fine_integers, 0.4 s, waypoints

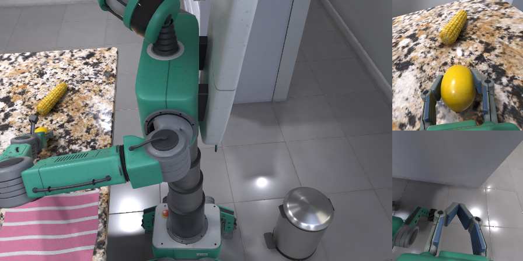R 203 -347 568, 71 2 -71, 3 -100 0, 0. L 545 -85 934, 15 -81 -57, -98 -18 0, 53. Base. Camera -50 825 1951, 1 -68 -74, -100 -1 0
20316,-34677,56827,-28908,-470,-11935,0,54478,-8510,93356,18124,-15058,9507,5261,0,0,0

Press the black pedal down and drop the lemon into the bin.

20324,-34676,56827,-28909,-471,-11935,0,54384,-8183,95048,18130,-15063,9498,5133,-1,-6,0
